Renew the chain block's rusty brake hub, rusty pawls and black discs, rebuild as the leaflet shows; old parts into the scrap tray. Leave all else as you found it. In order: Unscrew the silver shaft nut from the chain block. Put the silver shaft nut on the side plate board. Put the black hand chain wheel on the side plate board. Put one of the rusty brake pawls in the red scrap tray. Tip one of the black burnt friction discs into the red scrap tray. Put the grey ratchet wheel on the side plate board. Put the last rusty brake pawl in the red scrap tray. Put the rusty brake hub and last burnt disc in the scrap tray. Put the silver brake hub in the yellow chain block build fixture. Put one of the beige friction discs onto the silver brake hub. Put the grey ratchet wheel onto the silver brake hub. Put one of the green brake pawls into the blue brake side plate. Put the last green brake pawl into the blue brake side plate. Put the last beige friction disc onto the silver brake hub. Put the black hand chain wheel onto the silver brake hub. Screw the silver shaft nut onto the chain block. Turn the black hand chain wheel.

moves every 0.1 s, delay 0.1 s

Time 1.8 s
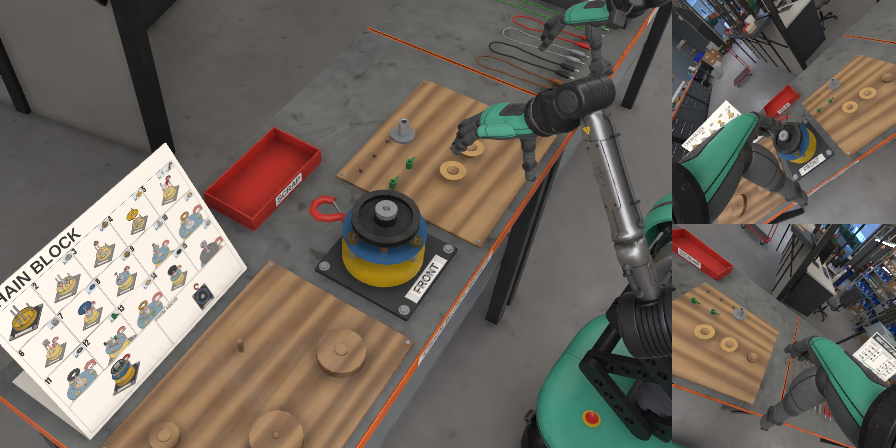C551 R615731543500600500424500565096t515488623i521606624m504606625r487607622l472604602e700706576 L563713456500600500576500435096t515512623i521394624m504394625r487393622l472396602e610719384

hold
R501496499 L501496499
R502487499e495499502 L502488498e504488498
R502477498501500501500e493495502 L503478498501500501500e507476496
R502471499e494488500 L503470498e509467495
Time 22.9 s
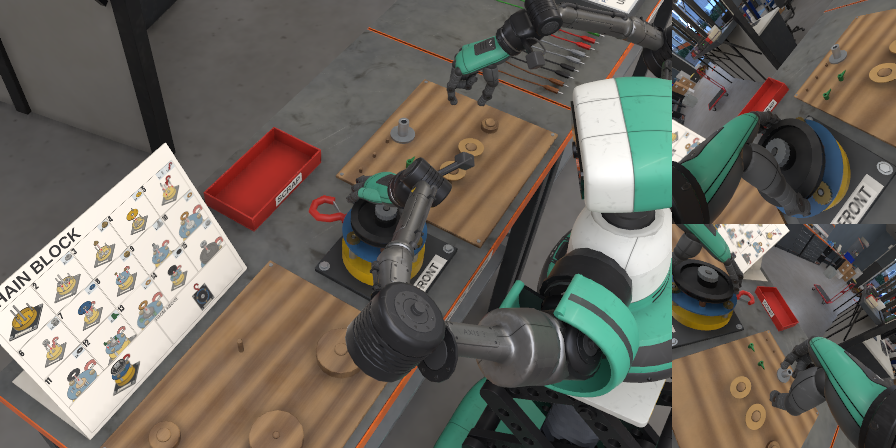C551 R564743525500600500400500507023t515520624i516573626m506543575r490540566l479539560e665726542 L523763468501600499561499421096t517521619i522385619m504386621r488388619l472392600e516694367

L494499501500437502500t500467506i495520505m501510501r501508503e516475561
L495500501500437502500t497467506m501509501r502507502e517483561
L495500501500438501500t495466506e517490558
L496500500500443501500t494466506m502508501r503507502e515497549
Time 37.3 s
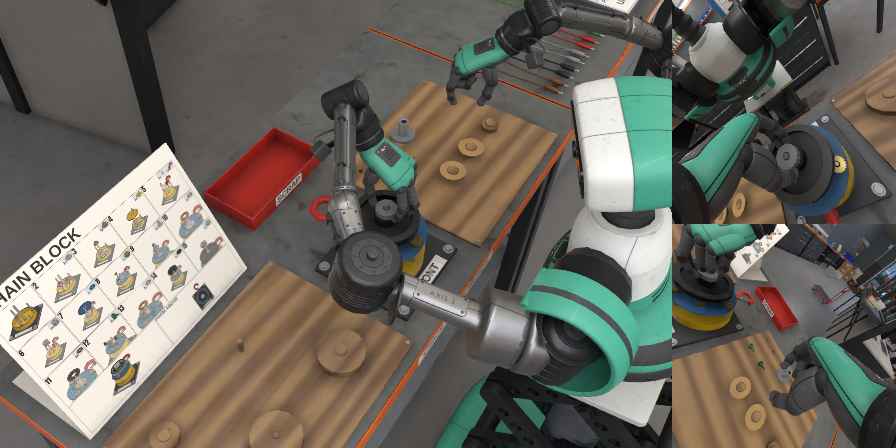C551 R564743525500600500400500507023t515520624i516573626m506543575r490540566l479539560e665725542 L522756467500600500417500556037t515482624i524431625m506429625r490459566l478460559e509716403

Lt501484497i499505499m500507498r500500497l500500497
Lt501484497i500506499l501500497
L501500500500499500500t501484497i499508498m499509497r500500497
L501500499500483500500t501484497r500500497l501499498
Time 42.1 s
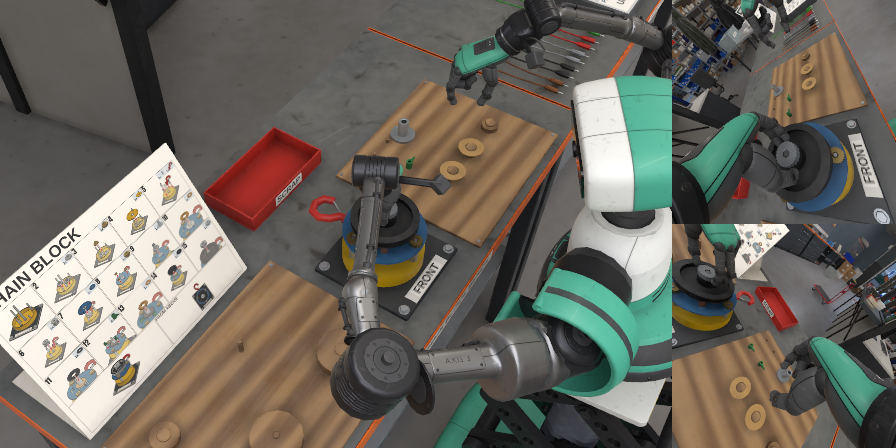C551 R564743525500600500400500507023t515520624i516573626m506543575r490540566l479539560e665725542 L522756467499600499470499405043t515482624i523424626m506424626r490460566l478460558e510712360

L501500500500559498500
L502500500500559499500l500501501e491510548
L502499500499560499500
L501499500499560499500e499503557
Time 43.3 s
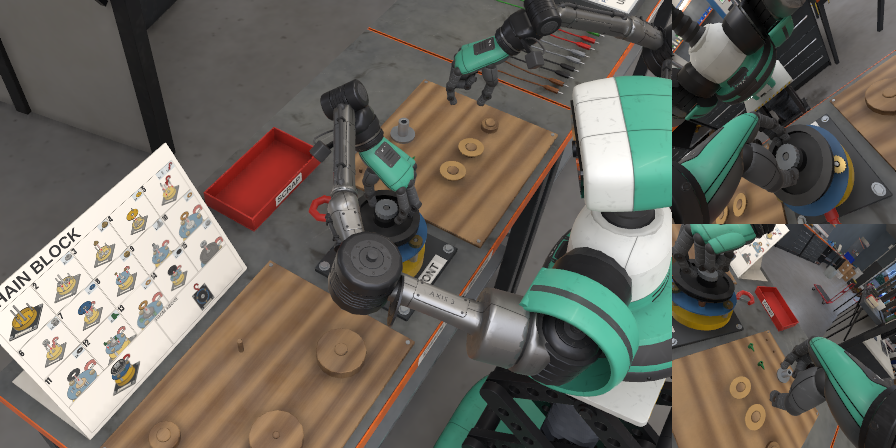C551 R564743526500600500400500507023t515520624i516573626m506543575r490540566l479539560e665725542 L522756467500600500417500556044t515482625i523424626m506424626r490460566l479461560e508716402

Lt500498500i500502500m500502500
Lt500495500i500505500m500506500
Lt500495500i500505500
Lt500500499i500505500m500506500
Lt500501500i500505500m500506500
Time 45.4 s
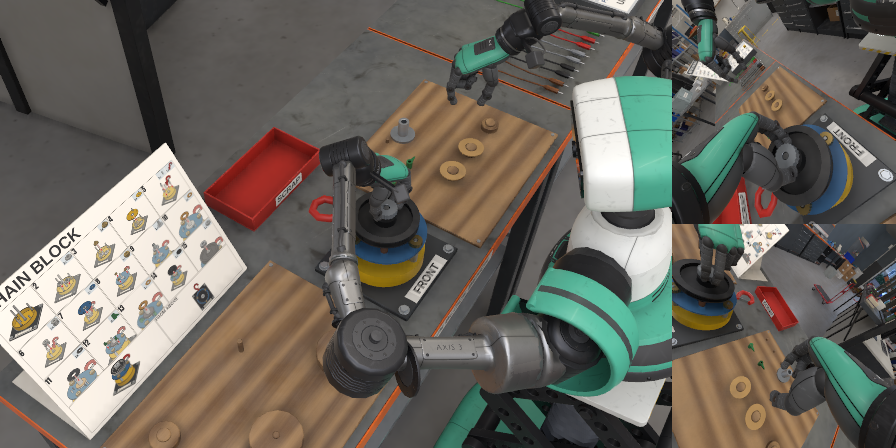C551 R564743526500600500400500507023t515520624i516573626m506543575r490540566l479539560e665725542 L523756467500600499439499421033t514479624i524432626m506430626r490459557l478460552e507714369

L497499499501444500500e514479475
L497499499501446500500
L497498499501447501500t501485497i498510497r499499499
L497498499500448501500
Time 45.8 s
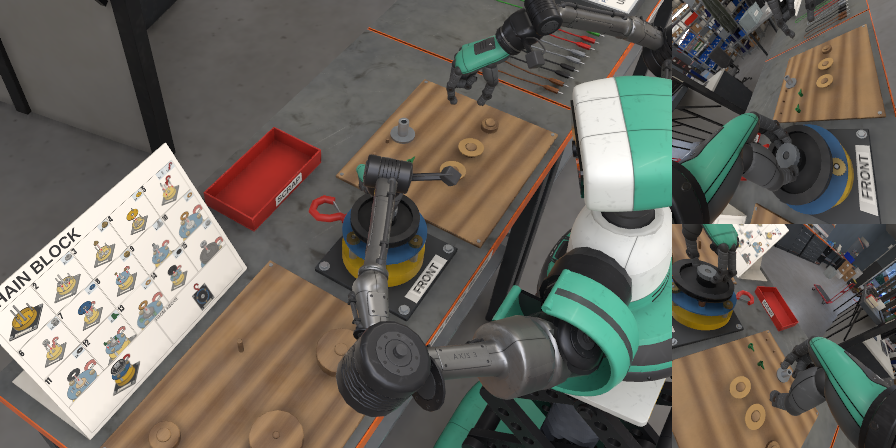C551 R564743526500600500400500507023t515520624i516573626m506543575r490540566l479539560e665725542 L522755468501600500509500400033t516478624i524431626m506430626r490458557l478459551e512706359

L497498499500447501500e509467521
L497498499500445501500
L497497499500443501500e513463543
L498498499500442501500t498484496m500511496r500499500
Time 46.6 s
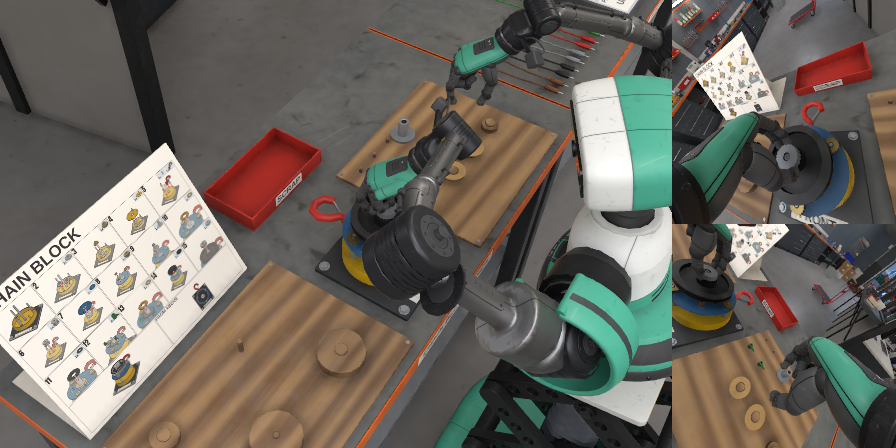C551 R564743526500600500400500507023t515520624i516573626m506543575r490540566l479539560e665725542 L521756468500600501600500504033t516480625i524433625m506432626r490457556l478459551e521684386

L502499499499465500500
L503498499500482500500
L503498499500494500500
hold
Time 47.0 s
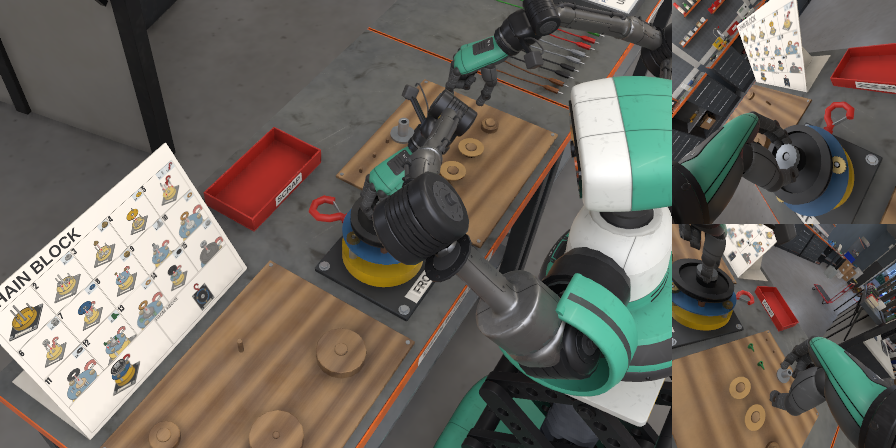C551 R563743526500600500400500507023t515520624i516573626m506543575r490540566l479539560e665725542 L521756468500600500590500544033t515480624i524433625m506431626r490457556l478459551e526682399

L502499499
Lt499487498i499507499m500509497
L502499499500503500500t500495499i500503499m500503499
L502499499500506500500t500501500i500499500m500499500
L502499499500515500500t500501500m500499500
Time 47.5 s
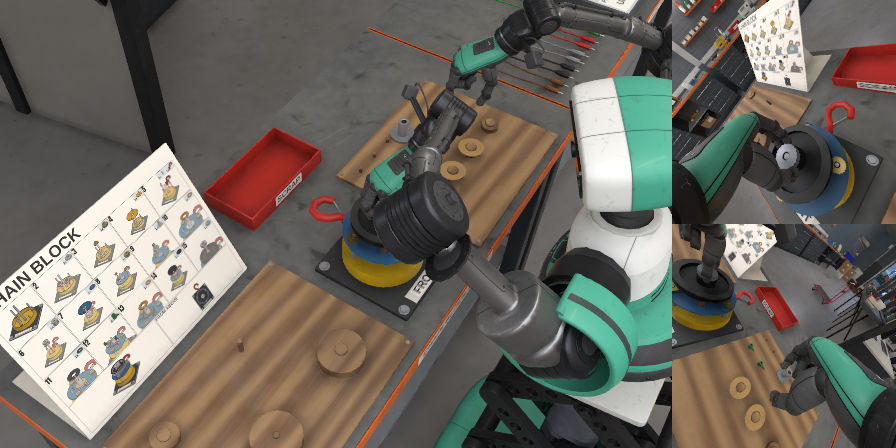C551 R564743526500600500400500507023t515520624i516573626m506543575r490540566l479539560e665725542 L521755467500600500590500544034t515480624i524432626m507431626r490457556l478459551e526682399

L501499500500525500500t499502500i499499500m500499500
L499499500500539499500t500503500i500499500m500498500
L498500500500551499500t500505500i500495500m500495500r500500501l500500501e485509453
L498500499500557500500t500502500i500494499m500494499r500502503l500500503
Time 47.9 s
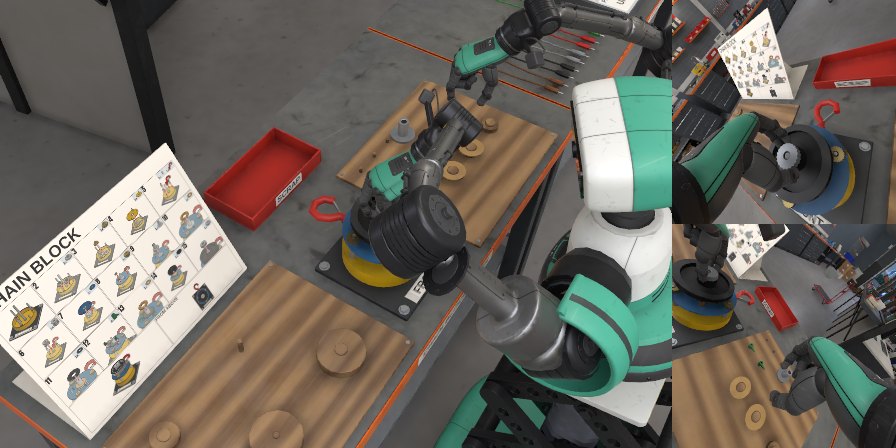C551 R564743526500600500400500507023t515520624i516573626m506543575r490540566l479539560e665725542 L522755468500600500599500513038t515482624i524429626m507428626r490457556l478459551e523683392

L499499499500559500500t500499500i500496500m500497499r500503504l500501503e484523442
L500499499500559500500r500503504l501502505
L501500499501559500500r500501506l501501503e488535449
L502501499501557500500l500500503
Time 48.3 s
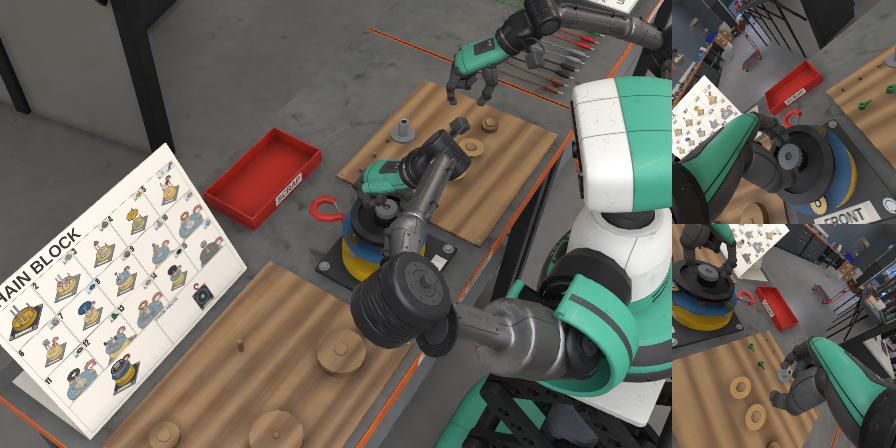C551 R564743525500600500400500507023t515520624i516573626m506543575r490540566l479539560e665725542 L521755467500600499579499438044t515483624i524424626m507424625r490460560l478460555e517691371

L501501499501554499500l500500502
L501500499500552499500r500500502
L501500500500552499500l501500501e487536495
L501500500501553499500l501500501
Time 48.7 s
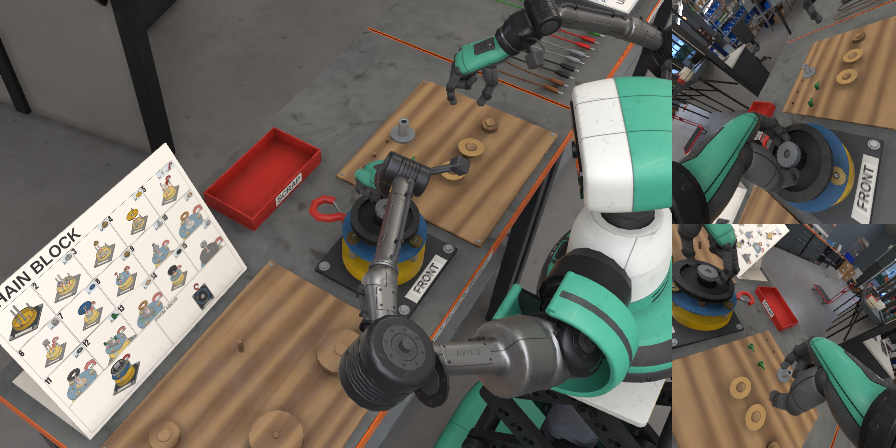C551 R564743525500600500400500507023t515520624i516573626m506543575r490540566l479539560e665725542 L522755467500600499516499401044t515483624i524424626m507424625r490460565l478460558e513704359

L500501499500556499500
L500500499500558499500l500501501
L501500500500560499500
L501500500500560499500
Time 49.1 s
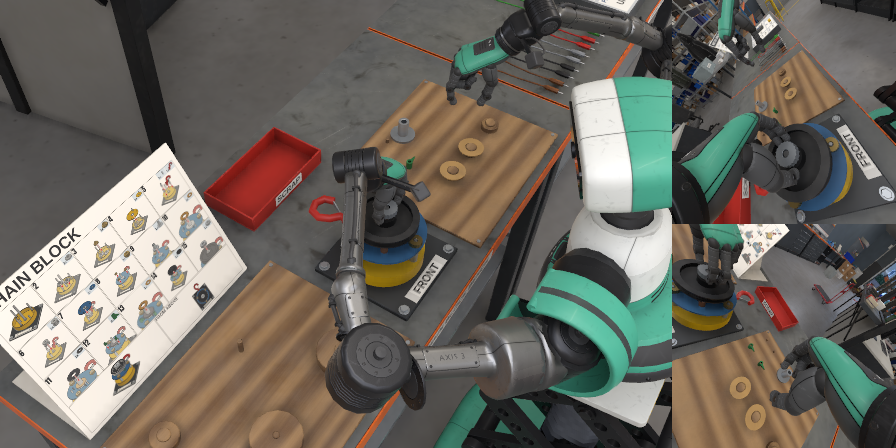C551 R564743525500600500400500507023t515520624i516573626m506543575r490540566l479539560e665726542 L522755467499600499444499417044t515483624i524424626m507424625r490460566l479461559e508715365

L501500500500560499500e495506552
L501501500499559499500
L501500500499559499500e504496555
L501501500498557500500
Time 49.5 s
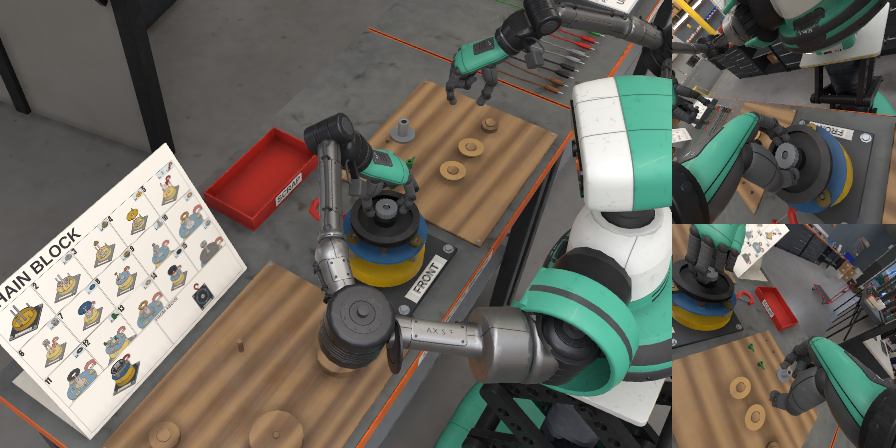C551 R564743526500600500400500507023t515520624i516573626m506543575r490540566l479539560e665725542 L522755467499600501401499484044t515483624i524424626m507424625r490460566l478461559e505719384

L500499501499551500500e509495544
L501500501499539500500e509492532
L501500500499522500500
hold
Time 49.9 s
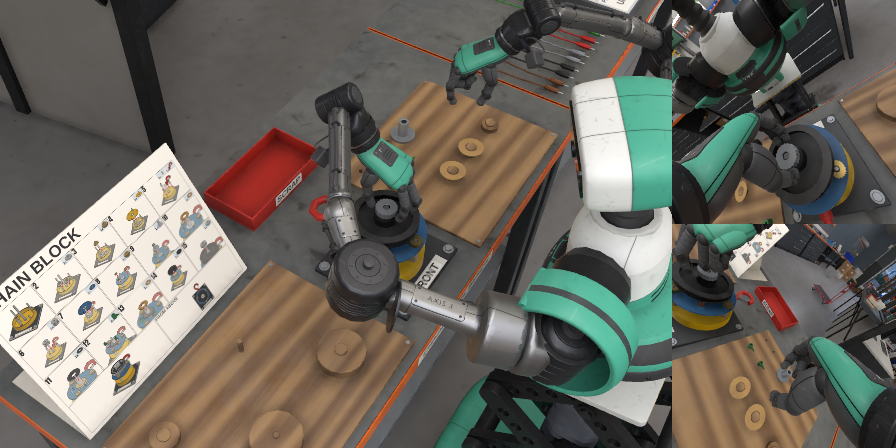C551 R564743526500600500400500507023t515520624i516573626m506543575r490540566l479539560e665725542 L522756467500600501414500550044t515483624i524424626m507424625r490460566l478461559e508717401

hold
hold
Lt500498500i500503500m500502500
Lt500495500i500506500m500505500
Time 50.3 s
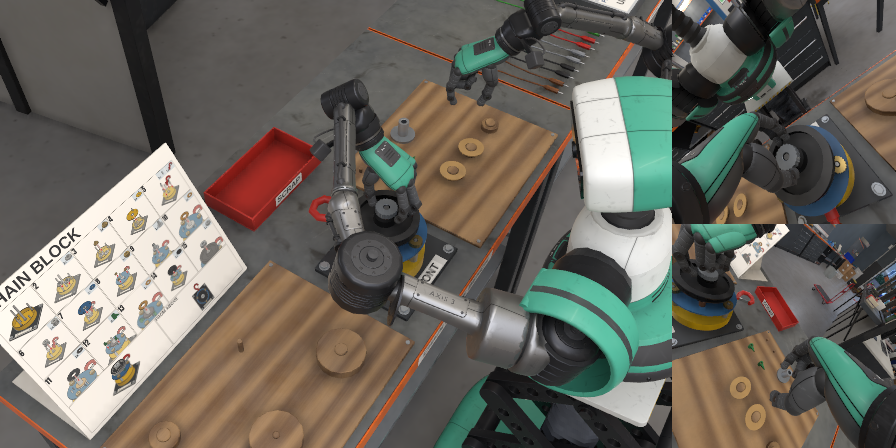C551 R564743525500600500400500507023t515520624i516573626m506543575r490540566l479539560e665725542 L522756467500600500417500556044t515483624i524424626m507424625r490460566l478461559e508716403

Li500506500m500505500
Lt499500500i500506500m500505500
Li500506500m500505500
Li500502500m500505500
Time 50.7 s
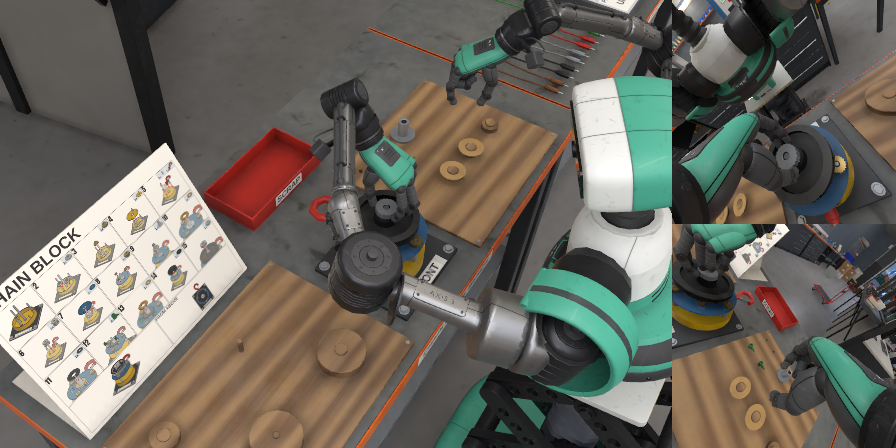C551 R564743526500600500400500507023t515520624i516573626m506543575r490540566l479539560e665725542 L522756467500600500417500556036t515481625i524430626m507429625r490460566l478461559e508716403

Lt500492499i499503499m500502499
Lt501485497i499505498m500504498r500499498l501499498
L500500500500499500500t501479495i499509497m499506497r500500497
L500500500500483500500t501481496m499507497r500500497l501500497
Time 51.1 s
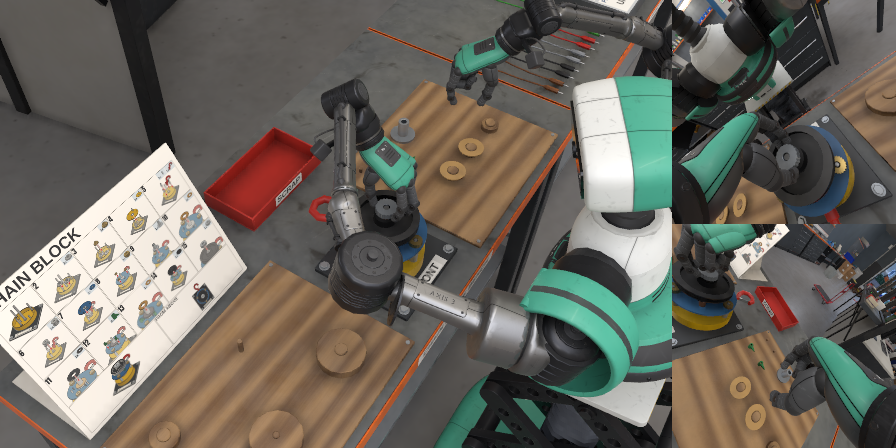C551 R564743525500600500400500507023t515520624i516573626m506543575r490540566l479539560e665725542 L522756467500600500417500556034t515480624i524432626m507431625r490460566l479461559e508716403

L500499499500462500500i499510498m499508497r500500497l500500498e493499472
L500499499501447500500r500500497l500500498
L500499499501443500500r500500497l500500498e493499450
L500499500501443500500
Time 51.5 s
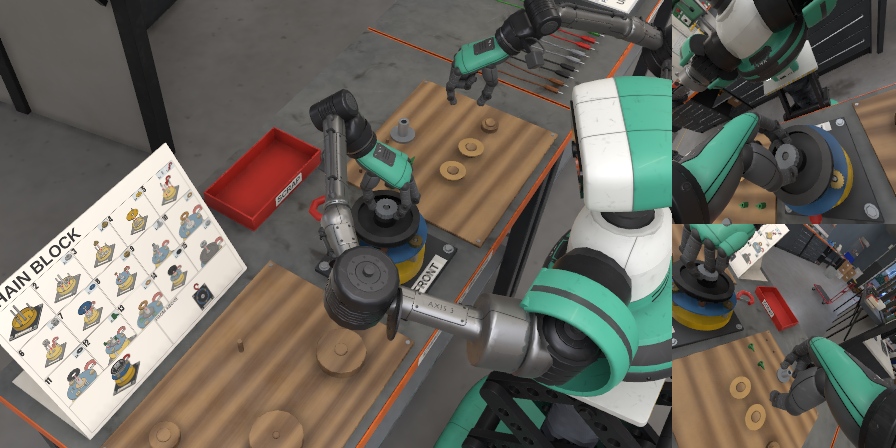C551 R564743526500600500400500507023t515520624i516573626m506543575r490540566l479539560e665725542 L522756467499600500401500517032t514479624i525433626m506430625r490460562l479460556e506716393

L500499500500443500500t503482496m500509497r500499497l501499498e501494447
L499499500501443500500
L498499500501443500500t504483496r500499497l500499498
L498499500501442500500e511489457
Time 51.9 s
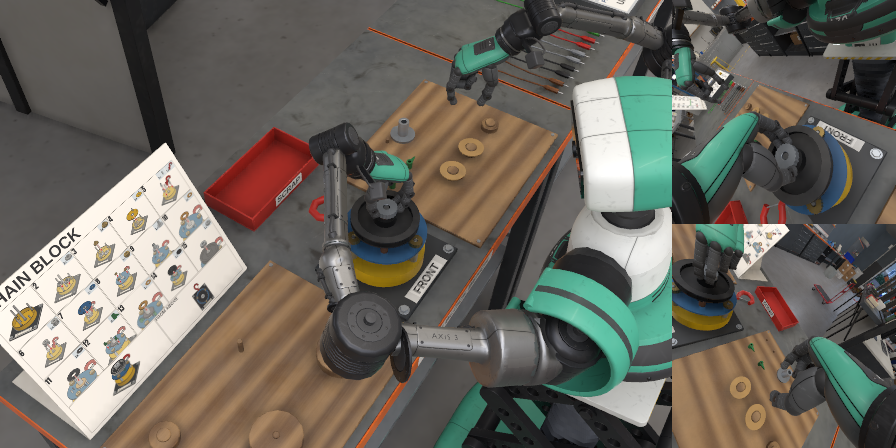C551 R564743526500600500400500507023t515520624i516573626m506543575r490540566l479539560e665725542 L523755467500600499418499442032t514478624i525432626m506430625r490460559l479459553e506715374

L498499499501442500500
L498499499501444501500i497511497m500510497r500499499l500499499e515476474
L497499499501447501500
L497499499501448501500
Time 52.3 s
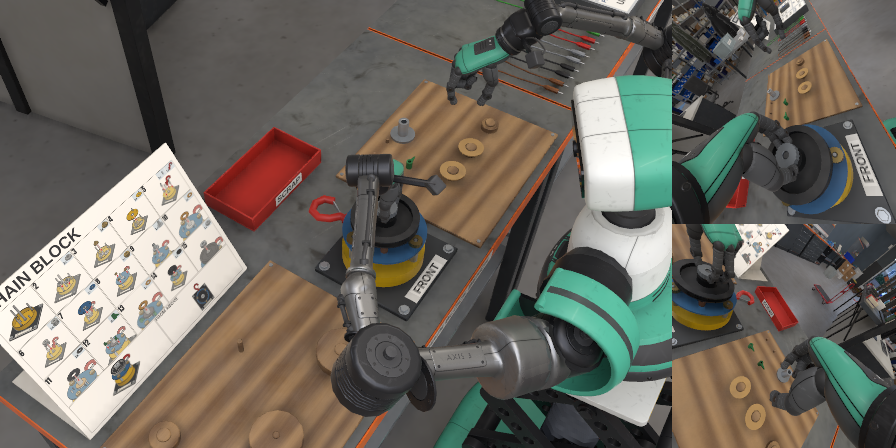C551 R564743526500600500400500507023t515520624i516573626m506543575r490540566l479539560e665725542 L522755467501600499482499402032t516478624i525431626m506429625r490459557l478459552e511709360

L496499500500448501500t500484497r499498499
L496498499500447501500e510467522
L496498499500445501500e511464533
L496498499500443501500t498483496e513464543
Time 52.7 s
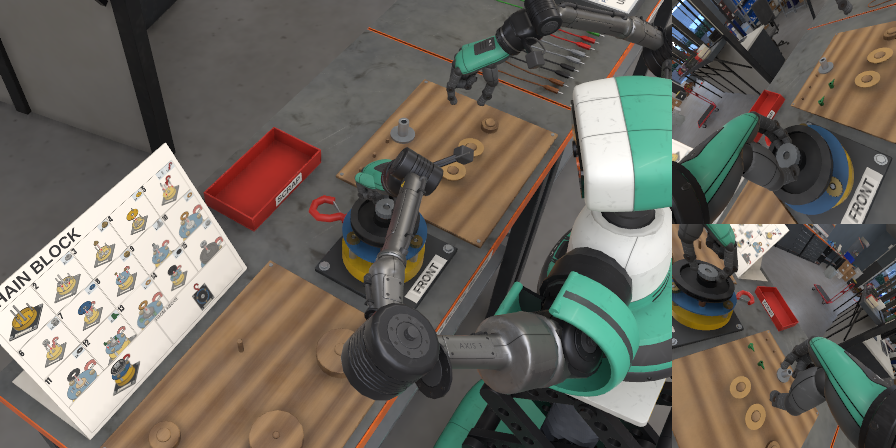C551 R564743526500600500400500507023t515520624i516573626m506543575r490540566l479539560e665725542 L522755468502600500551499414032t518478624i524431626m506430625r490457556l478458551e515698362

L497498499500442501500e515467552
L498498499499442502500
L499499499499443501500t497482496m500507498e519478557
L500499499499446501500
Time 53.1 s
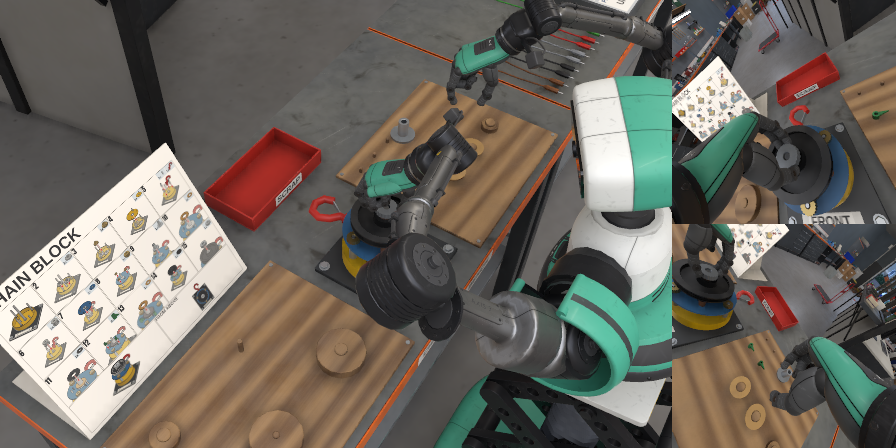C551 R564743526500600500400500507023t515520624i516573626m506543575r490540566l479539560e665725542 L522755468501600501597499475032t517479625i524432626m506431625r490457556l478458551e520686381

L501499499499452501500
L501499498499465501500
L501499498500482500500
hold
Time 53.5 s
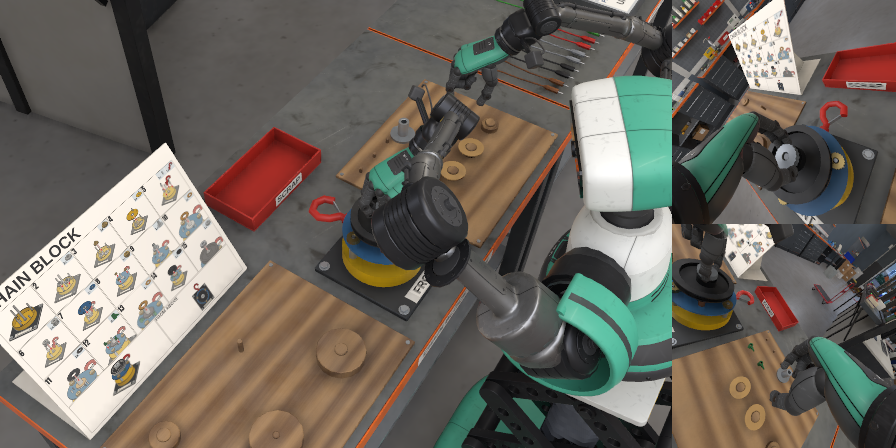C551 R564743526500600500400500507023t515520624i516573626m506543575r490540566l479539560e665725542 L521755468500600500592500539033t514479624i524433626m506430625r490457556l478458551e525682398

hold
hold
L502500499499502500500t501486497i499508498m500507498
L501500499499506500500t500495499i500503499m500503499
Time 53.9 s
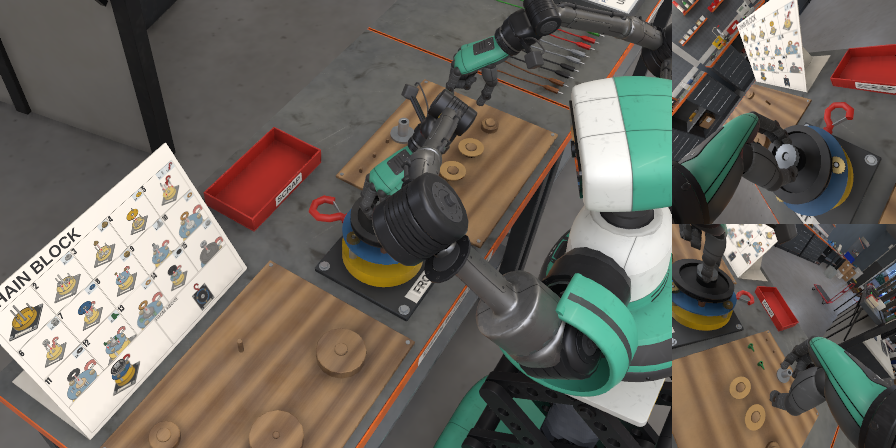C551 R564743526500600500400500507023t515520624i516573626m506543575r490540566l479539560e665725542 L521755468500600501590500544033t514479624i524433626m506430625r490457556l478458551e525682399

L501500499500516500500t500501500i500499500m500499500e499497488
L500500499500527500500t499501500m500499500
L500499499500540500500t499502500i499498500m500498500
L499499499500551500500t499502500i500498500m500498500e484511453
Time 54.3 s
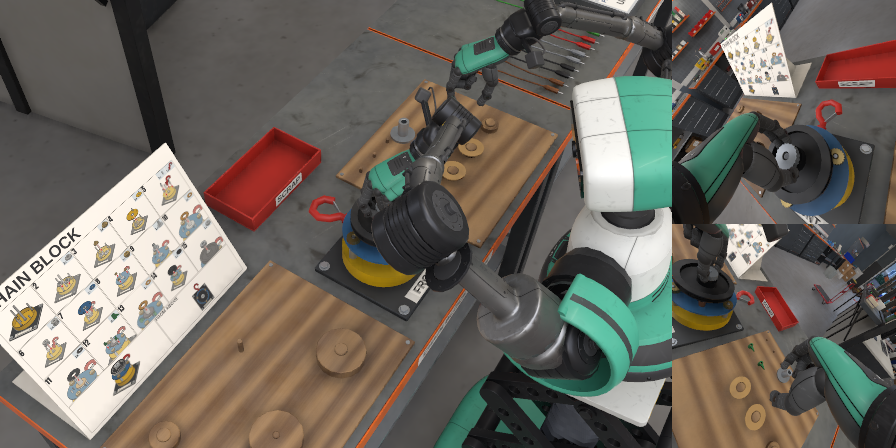C551 R564743526500600500400500507023t515520624i516573626m506543575r490540566l479539560e665725542 L522755468500600500598500520036t515481625i524431626m506429626r490457556l478458551e525682395

L498499499500558500500t500504500i500494500m500495500r500501501l500500501
L498499499500560500500i500494500r500502504l501502503e483525441
L500499499500560500500r500501503l501503504
L501499499501559500500t500499500r500501506l500501504
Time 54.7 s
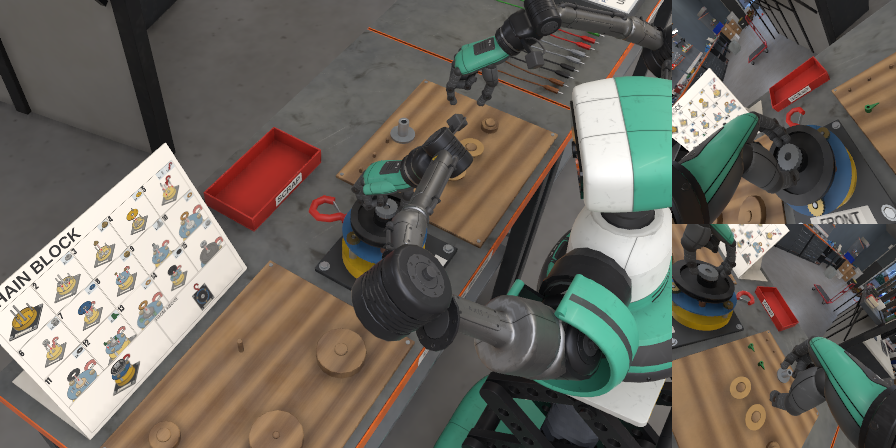C551 R564743525500600500400500507023t515520624i516573626m506543575r490540566l479539560e665725542 L521755467500600499583499445045t514485625i524425626m506424626r490459558l478459553e518689375

L502500499501556500500t500498500l500500503e491534461
L501500499501554500500l500500503
L501499500501552500500r500500502
L501499500500552499500t500499500r500500502l500500502e485540497
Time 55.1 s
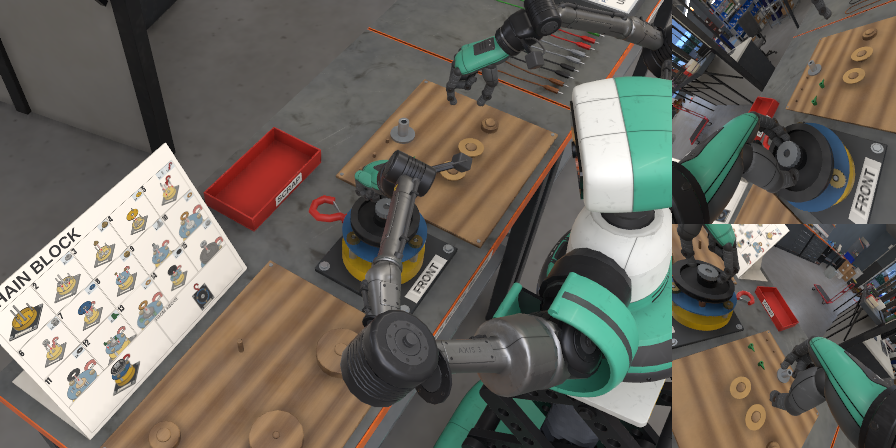C551 R564743525500600500400500507023t515520624i516573626m506543575r490540566l479539560e665725542 L522755467499600499522499402045t515483625i524424626m506424626r490459563l478460557e514701360

L500500500500553499500r500500502
L500501499500556499500l501500501
L500500500500558499500r500501501
L501499500500560499500
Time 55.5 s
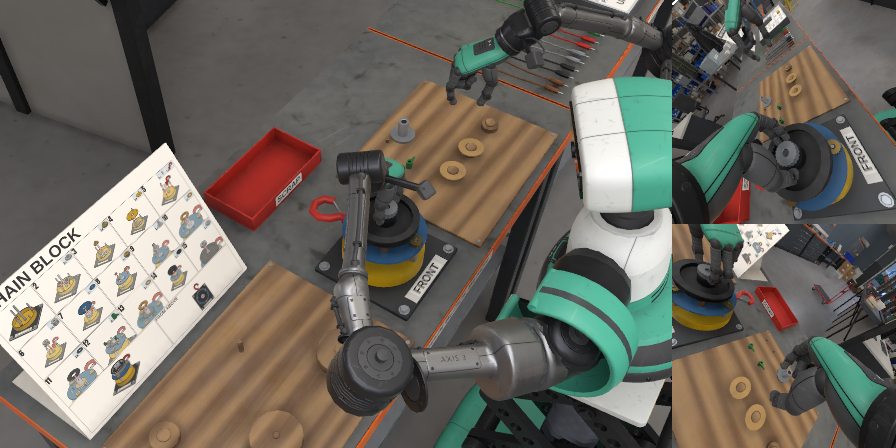C551 R564743525500600500400500507023t515520624i516573626m506543575r490540566l479539560e665726542 L522755467499600499451499413044t515483625i524424626m506424626r490459565l478460559e509714362

L501499500500560499500e492508547
L501500500500560499500
L501500500499559499500
L501501500499559499500e504498555
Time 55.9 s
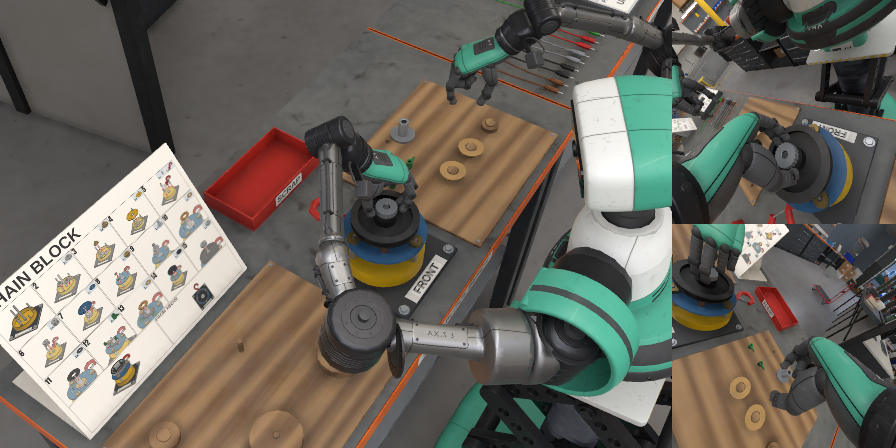C551 R564743525500600500400500507023t515520624i516573626m506543575r490540566l479539560e665725542 L522755467499600501403500476044t515482625i524424626m506424626r490460566l479460559e505718380

L501499501499556500500
L501499501499550501500e510492541
L501499501499538501500e509492530
L500499500499520500500
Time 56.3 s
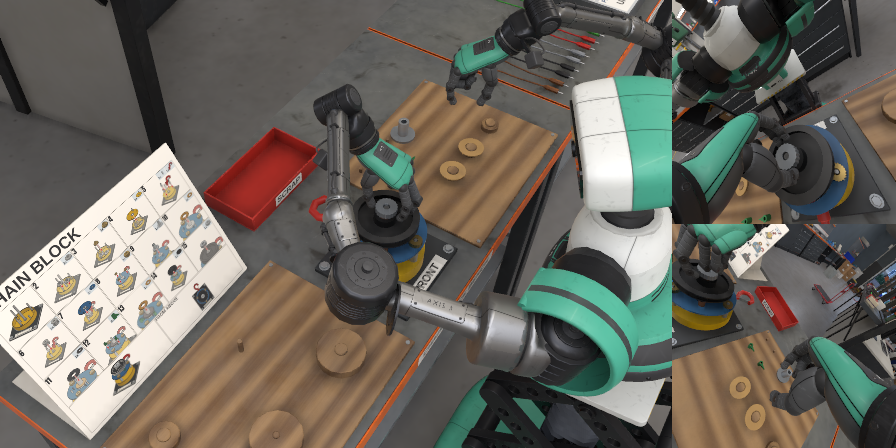C551 R564743526500600500400500507023t515520624i516573626m506543575r490540566l479539560e665725542 L522755467500600501412500547044t515482625i524424626m506424626r490460566l479460559e507718399

L500500499
hold
hold
Lt500497500i500503500m500503500
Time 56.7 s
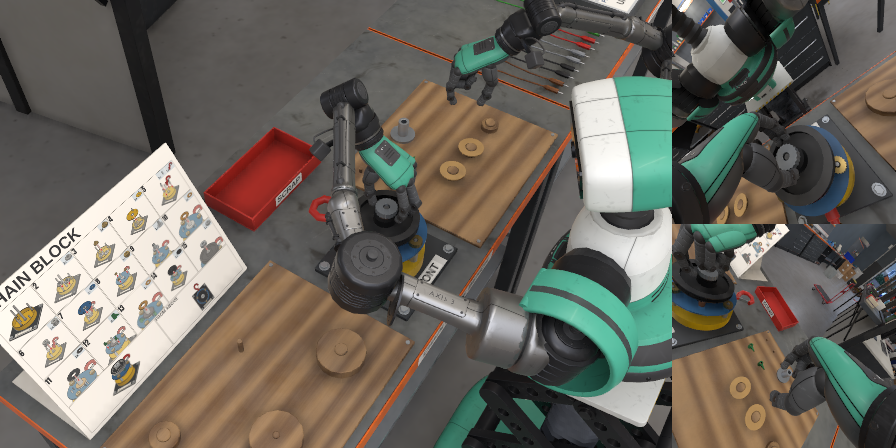C551 R564743526500600500400500507023t515520624i516573626m506543575r490540566l479539560e665726542 L522755467500600500417500556044t515482625i524424626m506424626r490460566l479460559e508716403

Lt500495500i500506500m500506500
Lt500498500i500506500
Lt500500499i500507500m500506500
Li500507500m500506500
Li500507500m500501500
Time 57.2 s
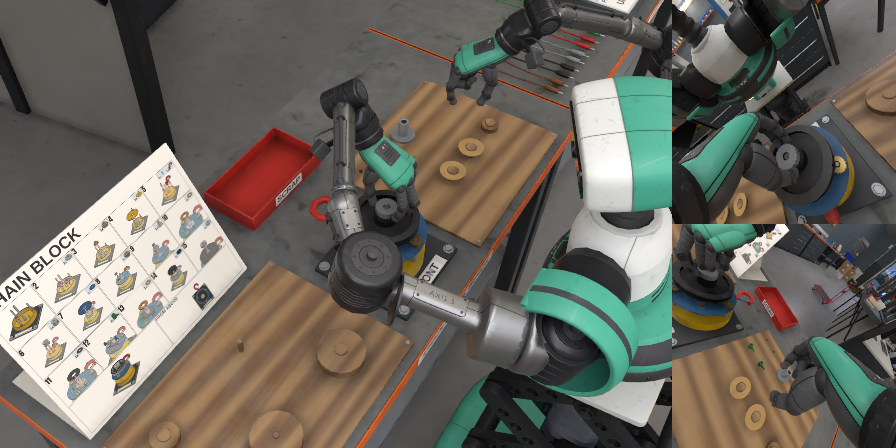C551 R564743526500600500400500507023t515520624i516573626m506543575r490540566l479539560e665725542 L522755467500600500417500556037t515481625i524430626m506430626r490460566l479460559e508716403

Lt500495500i500502499m500502499
Lt501487499i499504498m500504498r500499498l500500498
L499500500500498500500t501485498i499505498m500506498r500500497
L500500500500481500500m500506498r500500497l501500497
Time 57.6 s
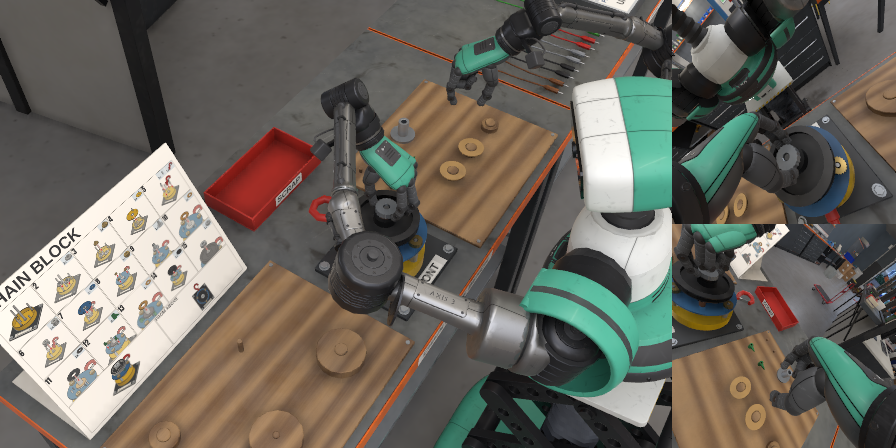C551 R564743525500600500400500507023t515520624i516573626m506543575r490540566l479539560e665725542 L522755467500600500417500556034t515481624i524433626m506431626r490460565l479460559e508716403

L500500499500460500500t501486497i499508498m500508497r500500497e493498469
L500500499500447500500t502486497i499509498r500500497l501499498
L499499499501443500500t502484497m500509497r500500497l500500498
L499499499501443500500t504482497i498510498m500510497r500500497l500500498e497497446
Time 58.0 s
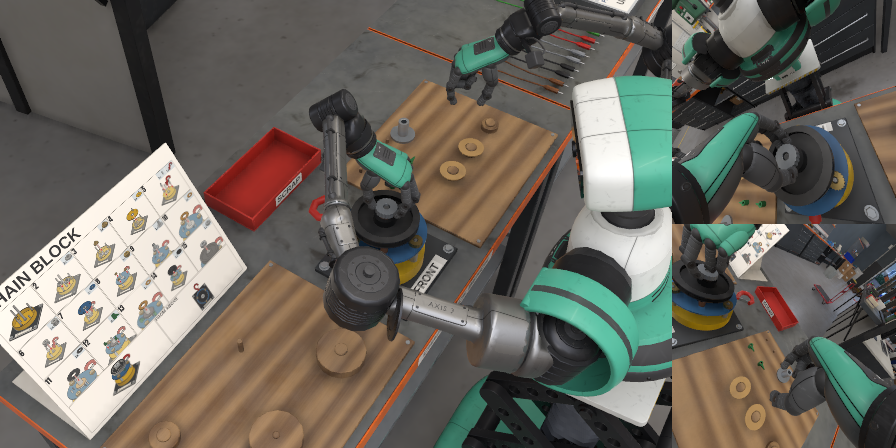C551 R564743526500600500400500507023t515520624i516573626m506543575r490540566l479539560e665725542 L522755467500600500401500515033t514480624i524433626m506431625r490460562l479460556e506716393

L499499499501443500500l500500498
L499500499500443500500i498511497m499511496r500499497l500499498
L498500499501443500500l500499498e509491453
L498500499501443500500
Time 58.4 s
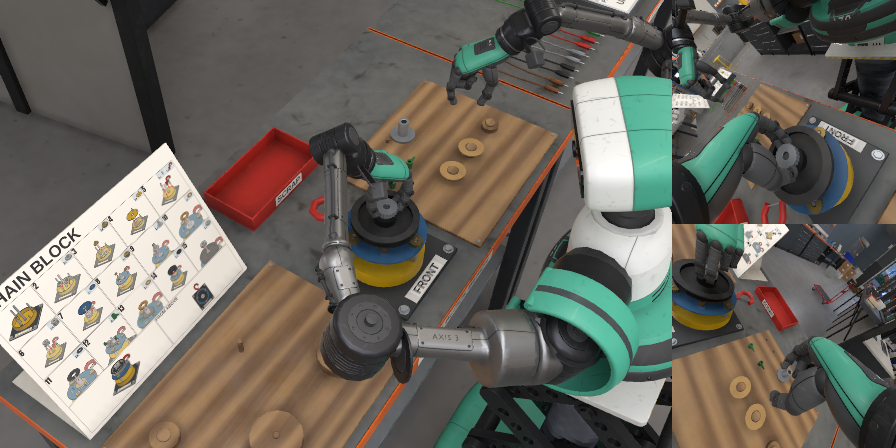C551 R564743526500600500400500507023t515520624i516573626m506543575r490540566l479539560e665725542 L522755467500600499419499441032t514479624i524432626m506430626r490460558l479460553e506715373

L498500499501443500500
L498500499501444500500t502484496r500499499l500499499e514479476
L497499499501446501500
L497499499500447501500
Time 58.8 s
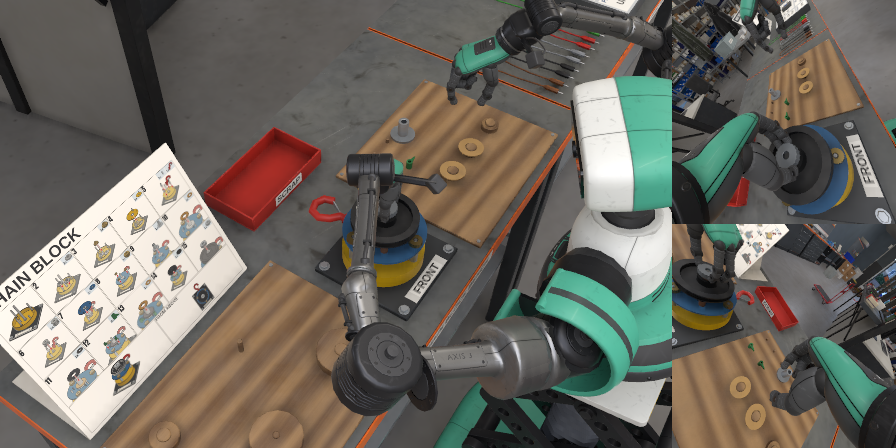C551 R564743526500600500400500507023t515520624i516573626m506543575r490540566l479539560e665725542 L522755467501600500484500401032t516478624i524432626m506430626r490459557l478459552e511708360

L497499499500448501500r499498499
L497499499500447501500e510467522
L497499499500445501500
L497498499500443501500t499484496m500510497e514463544
